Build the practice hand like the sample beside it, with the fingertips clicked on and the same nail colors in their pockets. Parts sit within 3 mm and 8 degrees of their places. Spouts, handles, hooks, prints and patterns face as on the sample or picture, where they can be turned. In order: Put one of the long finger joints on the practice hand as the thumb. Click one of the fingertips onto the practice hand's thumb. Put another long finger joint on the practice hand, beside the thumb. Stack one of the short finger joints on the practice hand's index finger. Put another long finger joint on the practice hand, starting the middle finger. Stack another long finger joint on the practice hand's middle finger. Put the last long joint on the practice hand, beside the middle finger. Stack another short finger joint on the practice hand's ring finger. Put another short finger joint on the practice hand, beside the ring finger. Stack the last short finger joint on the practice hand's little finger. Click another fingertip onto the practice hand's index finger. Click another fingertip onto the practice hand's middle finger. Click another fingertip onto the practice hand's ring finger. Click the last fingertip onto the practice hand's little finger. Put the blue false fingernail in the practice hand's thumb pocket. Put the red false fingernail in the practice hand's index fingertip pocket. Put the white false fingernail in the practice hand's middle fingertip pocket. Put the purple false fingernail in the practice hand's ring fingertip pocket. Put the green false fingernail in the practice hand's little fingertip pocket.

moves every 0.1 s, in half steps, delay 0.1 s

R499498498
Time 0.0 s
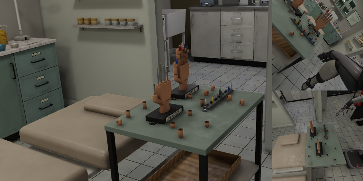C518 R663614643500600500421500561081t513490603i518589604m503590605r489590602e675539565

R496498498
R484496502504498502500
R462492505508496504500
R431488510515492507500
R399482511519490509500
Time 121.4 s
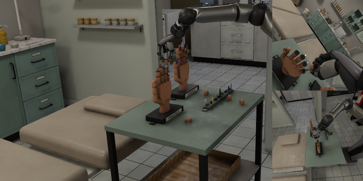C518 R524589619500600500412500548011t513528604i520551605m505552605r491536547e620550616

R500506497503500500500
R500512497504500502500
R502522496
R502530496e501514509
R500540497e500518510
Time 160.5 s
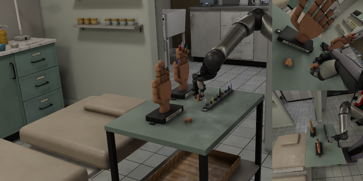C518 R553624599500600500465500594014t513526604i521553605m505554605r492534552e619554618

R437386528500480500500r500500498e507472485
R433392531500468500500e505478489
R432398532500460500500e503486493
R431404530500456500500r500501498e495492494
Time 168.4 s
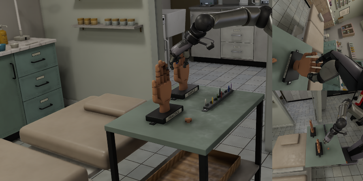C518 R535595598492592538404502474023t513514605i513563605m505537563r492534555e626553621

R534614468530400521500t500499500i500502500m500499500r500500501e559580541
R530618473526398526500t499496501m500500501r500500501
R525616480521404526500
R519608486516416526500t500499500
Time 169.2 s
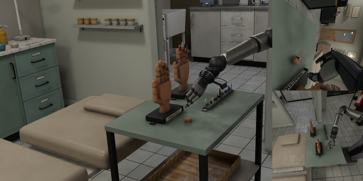C518 R542631591434573520472500404022t513515605i513563605m505537562r492534556e642577630

R502522499
hold
R499498498501498502500
R499498498
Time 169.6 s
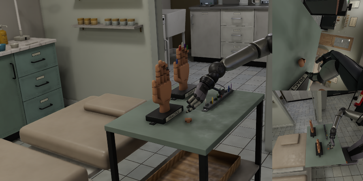C518 R542635591430570514480500402023t513515604i513564605m505537562r492534556e643584631

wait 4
R500500497
hold
hold
R500512497501494502500
R500526497501488504500
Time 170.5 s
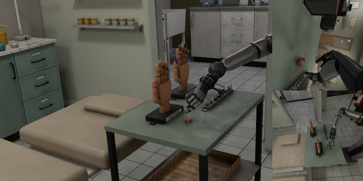C518 R542635591429569514481500402023t513515604i513564605m505537562r492534556e643584631

R500544497501486504500
R500552497499486506500
R500550497501490504500
R500540497
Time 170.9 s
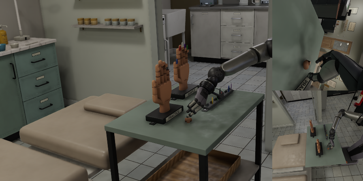C518 R542641590427568509488500401023t513515604i513564605m505537562r492534556e642590630

R500524497
hold
R500502500
hold
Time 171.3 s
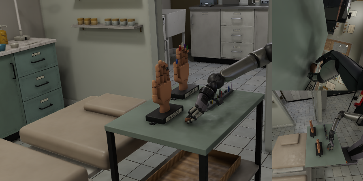C518 R542647590426567507490500400023t513515604i513564605m505537562r492534556e642593630

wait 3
R500500497t500505500i500496500
R500502497
Rt500505500i500496500
Rt500504500i500496500
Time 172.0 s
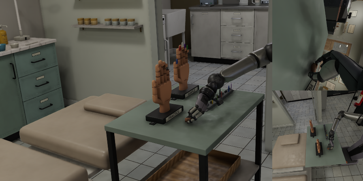C518 R542647590426567507490500400017t513519605i513561605m505537562r492534556e642593630

Rt500504500i500496500
Rt500504500i500496500
Rt500504500i500496500
Rt500504500i500496500
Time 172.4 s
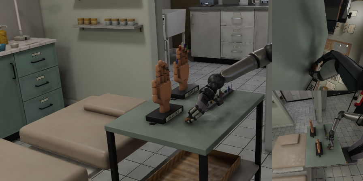C518 R542647590426567507490500400011t513523605i513557605m505537562r492534556e642593630

Rt500502499i500498499
R499496498t501508498i501492498m500500498r500500498
R499478498t501514495i502486495m500500497
R502456499499494496500t501516495i502484495r500500497
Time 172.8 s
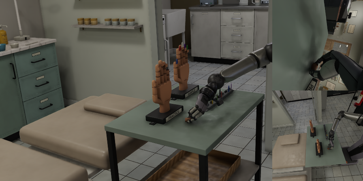C518 R542647590426567507490500400009t513524604i513555605m505537561r492534555e642593630

R511442502501472477500t501516495i502484495m500500497
R524440505502444459500m500500497r500500498
R533448508506424444500r500500498e425472492
R539458506513416439500m500500497r500500498
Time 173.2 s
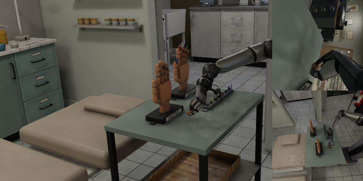C518 R545639591437577495510501400008t513525604i513554605m505537558r492534552e640589630

R541470505522414438500
R540480504528414440500m500500498r500500498
R538486502536414444500m500500498r500500498
R537490500544414448500
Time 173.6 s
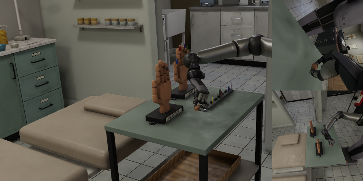C518 R553635592474595483557501418008t513525604i513554605m505537555r492534550e623583627

R538492498552412455500m500501498r500501498
R541496495556412462500e420428437
R543498494561412471500e431404429
R546502496564414479500e442384416
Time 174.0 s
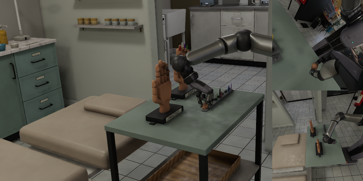C518 R559634592501600502588501452008t513525604i513554605m505538553r492535548e606575617

R552504497565416488500r500501499e458394417
R556512499565416495500
R562522500564416503500
R559534500560420508500
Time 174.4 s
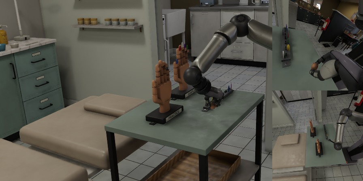C518 R569635593495589545600501508008t513525604i513554605m505538553r492536547e598557604

R543544498544440510500
R523546498525466507500e469518471
R509534499510486503500
hold
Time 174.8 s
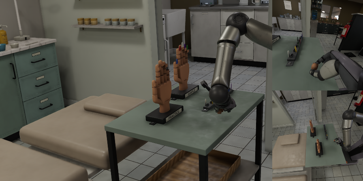C518 R575642594473575561591500541008t513525604i513554605m505538553r492536547e593554595

hold
hold
hold
R497508500499500496500
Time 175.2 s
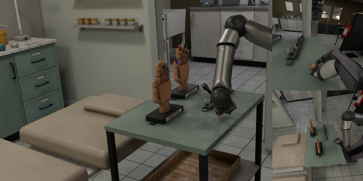C518 R575643594473575561591500542008t513525604i513554605m505538553r492536547e592556594

R497516500501500492500
R498518501501500492500
R500514500
R500510500
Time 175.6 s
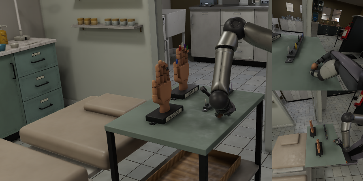C518 R575646594476575561591496541008t513525604i513554605m505538553r492536547e590558594

hold
hold
R500502500
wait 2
Rt500508498i501492498
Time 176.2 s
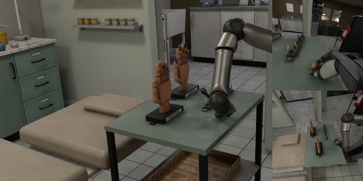C518 R575647594476575561591496541008t513525604i513554605m505538553r492536547e590559594

Rt499500500i500500501
Rt500498500i500502500
Rt500497500i500503500
Rt500496500i500503499
Rt500492500i500508500m500499502r500499502
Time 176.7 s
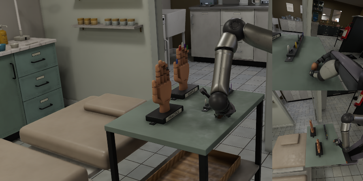C518 R575647594476575561591496541012t513522604i513557605m505538553r492536547e590560594

Rt500492500m500499505r500499504
Ri500506500m500498506r500499504
Rm500499506r500499505
Rm500500505r500499505
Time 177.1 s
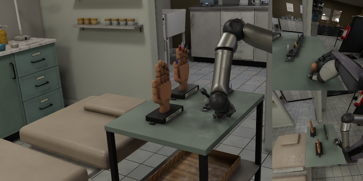C518 R575647594476575561591496541023t513515604i513564605m505536558r492535550e590560594

Rt500499500
hold
R500492497r500500501
R500480497
R500464497
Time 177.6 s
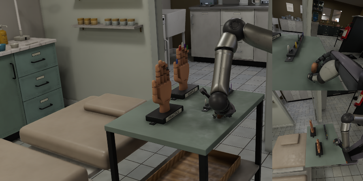C518 R575647594476575561591496541024t513514604i512565605m505537562r492534555e590559594

R500454500
R500458500
hold
R500490497
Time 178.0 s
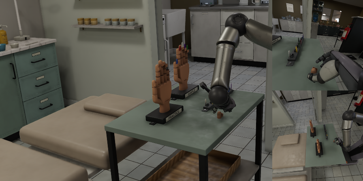C518 R575640594476575561591496541024t513514604i512565605m505537562r492534555e592554594

hold
hold
Ri500501501m500500501
Rt500494501i501507501m499501510
Rt500486501i504513501m499508527
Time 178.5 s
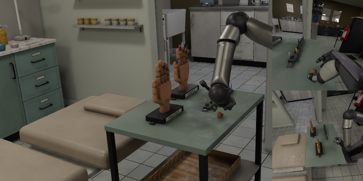C518 R575639594476575561591496542025t513514604i512566606m505536563r492534555e593553594

Rt500479499i505520499m499532539
Rt500481498i504515499m500550533
Ri502511498m501540517
Ri503505499m501525503
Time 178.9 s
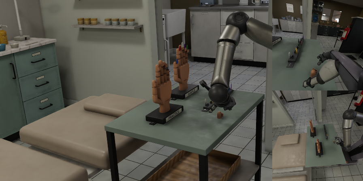C518 R575639594476575561591496542073t513493604i517586605m504572605r492534555e593553594

Rm501511499
hold
R500498500500502500500t500505501i501498501m500497500
R497496500494530499500t500515501i500489501m500488500e503512515
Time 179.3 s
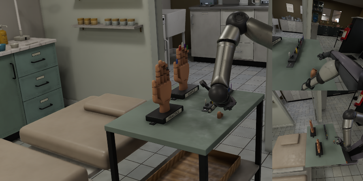C518 R575639594476575561591496542081t512490603i520588605m505589605r492534555e593553594

R494496499490564500500t500516501i500488501m500488500
R492496499486594501500t500513500i500489500m500488500e506536535
R490496500486604501500t500512500i500491499m500488500
R491496501484608502500t500507500i500490500m500488500
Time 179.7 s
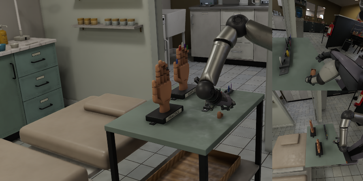C518 R575639594499579561600497505056t513506604i520575606m505574605r492534555e593556597

R492496503485608503500t500508500i500489500m500495500e522536548
R494496505486608508500i500495500m500495500e534530554
R496496505488606511500t500499500i500499500m500499500e544524557
R497496507489606513500t500503500i500498500m500496500
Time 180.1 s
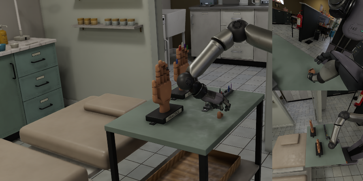C518 R574638594529584546587497451039t513514604i520565606m505566605r492534555e596563605

R499496506492608513500t500501500m500498500
R499498506493608515500t500505499
R499498506496608515500t500501500
R502498506499606516500
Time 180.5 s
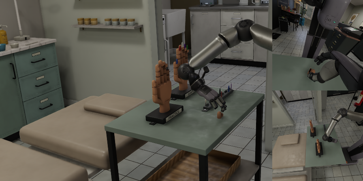C518 R574638595543589517540498408035t513516604i520563606m505563605r492534555e607565615

R504498505502608516500
R505500504504608516500t500499500
R504500502506608515500
R504500502509606513500e624486522
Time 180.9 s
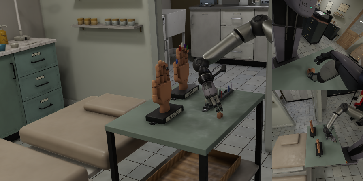C518 R575639595535593488469499405035t513516604i520563606m505563605r492534555e625562624

R503500500511606512500
R503502498513604511500
R503508498511596509500
R502524499509570506500
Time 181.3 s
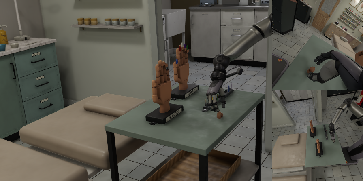C518 R575639595517596478419501442035t512515604i520563606m505563605r492534555e645559626

R500542500505538504500
R497540500
hold
R499508498
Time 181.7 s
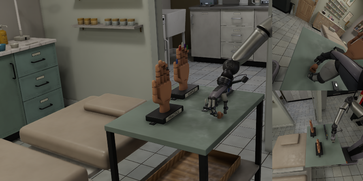C518 R575645595509597477407500462035t512515604i520563606m505563605r492534555e648556625

R500500497
hold
hold
R499488498
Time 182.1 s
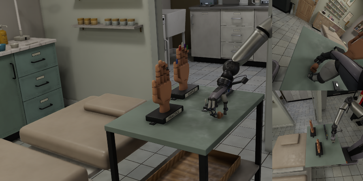C518 R575646595509597477407500462035t512515604i520563606m505563605r492534555e647556625

R499476498
R499476498
hold
R499504498
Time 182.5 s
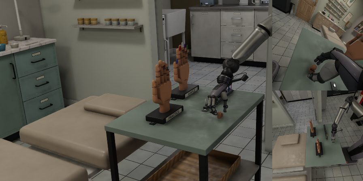C518 R575643595509597478407500462035t512515604i520563606m505563605r492534555e648555624

R499516498
R499518498
hold
hold
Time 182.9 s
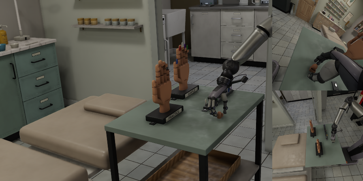C518 R575645595509597477407500462035t512515604i520563606m505563605r492534555e648556625

hold
R500502497t500502500i500497500m500498500
Rt500505500i500494500m500495500
Ri500494500
R499500498t500504500i500494500m500495500
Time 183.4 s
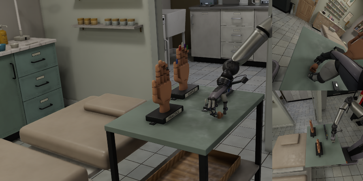C518 R575645595509597477407500462031t513517604i520560606m505561605r492534555e647556625

Rt500504500i500494500m500495500
Rt500504500i500494500m500495500
Rt500504500i500494500m500495500
Rt500504500i500494500m500495500
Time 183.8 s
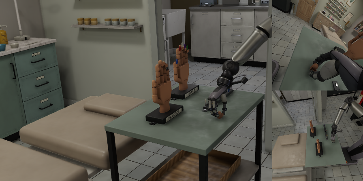C518 R575646595509597477407500462020t513522604i520553606m505555605r492534555e647556625

Rt500499500i500499499m500495500
R502496499t500504499i500496499m500498499
R502480499t501512497i499494498m500497498r500500499
R499458498t502518495i499492497m500495497r500500497
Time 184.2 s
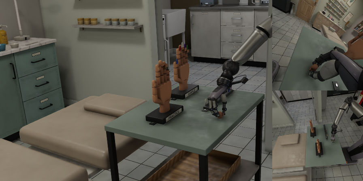C518 R575645595509597478407500462018t512521605i520551606m505551606r492534555e647556625

R491428501
R482404506t502516495i498491497m499493497
R469390512r500500498
R457388519t502516495r500500498
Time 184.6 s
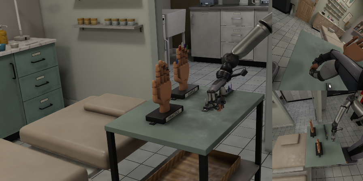C518 R574638596509597478407500462015t513523604i521550605m506552605r492534553e651551623

R443390524i498490497m500492497r500500498
R432396529500502500500t502516495r500500498
R426400534500516500500t502517495r500500498
R422406536500534500500r500500498
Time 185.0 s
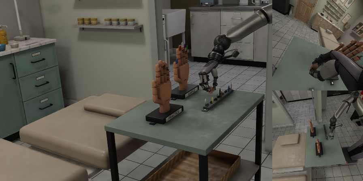C518 R565616600509597478407500462014t513524604i521550606m505552605r492534550e649545619

R421410537500556500500
R416412538500574500500
R415418539501586502500i497490496m500492496r500501499
R412422541501590502500
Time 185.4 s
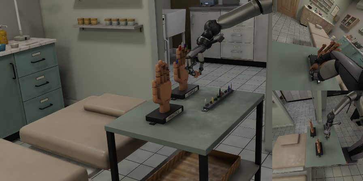C518 R551601607503597476401501489014t513524604i521550606m505552605r492534548e642536612

R407428542501588502500
R406438543501582502500
R415458539501566502500r499501499
R429482531501548502500
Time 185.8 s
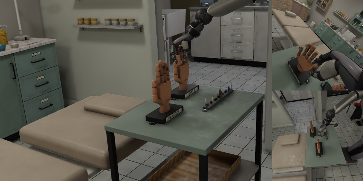C518 R535588614491597477408501540015t513523604i520550606m505551605r492535548e629525594

R455508520500530500500
R477526509
R494524502
R500514497503502500500
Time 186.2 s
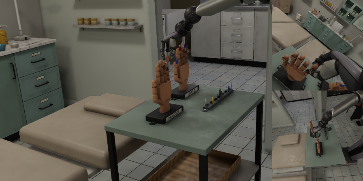C518 R525588619486597480420501560015t513523604i520550606m505551605r491536547e617525587

hold
R500500497
hold
R500500500498498501500t501521493i498488496m500491496
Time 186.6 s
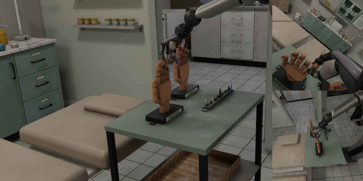C518 R525590619485597481420500561015t513523604i520550606m505551605r491536547e617525586

R499508498495494504500t502526490i498486494m500489495
R497514500492490506500t502527490i498485494
R497520500t503527489m499488494
R499518498
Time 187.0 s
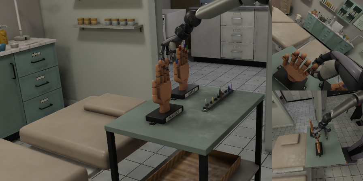C518 R525590619485597479419500559014t512524604i520549606m506551605r491536547e617526589

R500518497500498503500r500501500
R499518496500500500500
R498520497504500492500m500487494
R495522496507500485500
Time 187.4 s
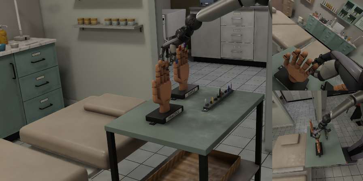C518 R525593619483596477418499557013t512525604i521549605m505552605r491536547e618528591

R495524496507500485500
R496522495503500490500
R498522497
hold
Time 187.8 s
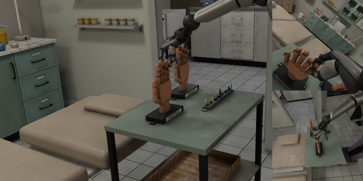C518 R525595619488597480418502557014t512524604i521549605m506552605r491537547e615528589

hold
R500526497496510508500t505526489
R500532497496520518500
R500536497496520518500t503526490
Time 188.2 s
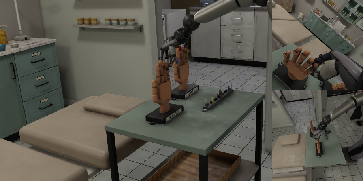C518 R525595619488597480418502557014t512524604i521549605m506552605r491537547e615528589

R499538496
hold
R495534496
R496524498
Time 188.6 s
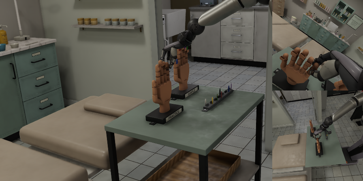C518 R525596619476595481424494565013t513524604i521548605m506552604r491537547e616526587

R496510498
R499498498
R499494498
R499492498
